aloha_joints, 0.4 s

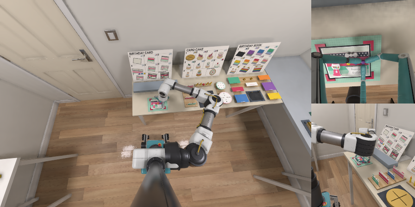R joints 84 37 -89 101 -100 86 4, 492 -75 -12, 0 0 -100, -49 -87 0, 12, tips 0 -12 167, 11 6 167, -11 7 167. Torso joints 286. Base. Camera 112 -7 985, 36 0 -93, -2 -100 0
[1.464, 0.643, -1.552, 1.768, -1.751, 1.506, 0.076, 0.07, 0.000, -0.012, 0.167, 0.011, 0.006, 0.167, -0.011, 0.007, 0.167, 0.286, 0.000, 0.000, 0.000]

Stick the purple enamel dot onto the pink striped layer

[1.512, 0.633, -1.521, 1.802, -1.702, 1.563, 0.114, 0.18, 0.000, -0.024, 0.167, 0.021, 0.011, 0.167, -0.021, 0.012, 0.167, 0.286, 0.000, 0.000, 0.000]
